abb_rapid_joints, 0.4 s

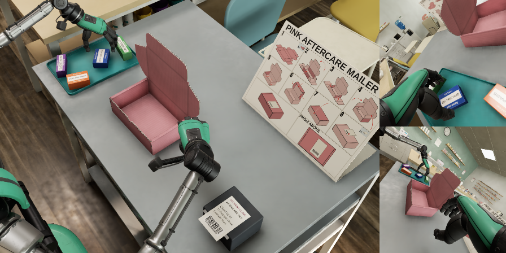R joints 52 60 -32 95 108 -61 -44, 556 -218 990, 18 34 -92, 45 81 38, 45, tips 15 17 124, 21 77 125, 4 76 125, -12 77 121, -27 79 109. L joints 49 47 -18 75 70 -75 -33, 606 371 889, 1 -1 -100, -83 56 -1, 74, tips 15 -2 125, 21 -92 126, 4 -91 125, -13 -92 122, -28 -93 108. Torso joints 227. Base. Camera 160 -769 1895, 38 50 -78, 80 -60 0
T_ROB_R: MoveAbsJ [52.2,59.6,-32.1,95.4,108.4,-60.8,-44.4], vmax, fine, tool0;
T_ROB_R: g_MoveTo 44.6;
T_ROB_R: Set_thumb [14.8,17.1,124.5];
T_ROB_R: Set_index [21.0,76.9,125.3];
T_ROB_R: Set_middle [4.3,76.5,125.3];
T_ROB_R: Set_ring [-12.5,77.2,121.3];
T_ROB_R: Set_little [-27.2,79.3,109.5];
T_ROB_L: MoveAbsJ [48.7,46.8,-18.2,74.9,70.3,-75.1,-32.9], vmax, fine, tool0;
T_ROB_L: g_MoveTo 74.5;
T_ROB_L: Set_thumb [15.0,-2.0,124.6];
T_ROB_L: Set_index [21.2,-91.7,125.7];
T_ROB_L: Set_middle [3.7,-91.2,125.2];
T_ROB_L: Set_ring [-12.8,-91.7,121.8];
T_ROB_L: Set_little [-27.8,-93.4,107.7];
Set_torso [227.4];
Set_base [0.0,0.0,0.0];

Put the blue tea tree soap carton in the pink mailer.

T_ROB_R: MoveAbsJ [52.2,59.5,-32.2,95.3,108.4,-60.8,-44.4], vmax, fine, tool0;
T_ROB_R: g_MoveTo 44.8;
T_ROB_R: Set_thumb [15.0,16.9,124.5];
T_ROB_R: Set_index [21.0,77.3,125.5];
T_ROB_R: Set_middle [4.3,76.6,125.3];
T_ROB_R: Set_ring [-12.5,77.1,121.3];
T_ROB_R: Set_little [-27.3,79.7,109.6];
T_ROB_L: MoveAbsJ [48.1,46.6,-18.3,74.6,70.3,-74.4,-33.7], vmax, fine, tool0;
T_ROB_L: g_MoveTo 68.0;
T_ROB_L: Set_thumb [15.0,-6.5,124.6];
T_ROB_L: Set_index [21.2,-87.7,125.7];
T_ROB_L: Set_middle [3.7,-85.7,125.2];
T_ROB_L: Set_ring [-12.8,-86.7,121.8];
T_ROB_L: Set_little [-27.8,-88.4,108.7];
Set_base [0.1,0.0,0.0];
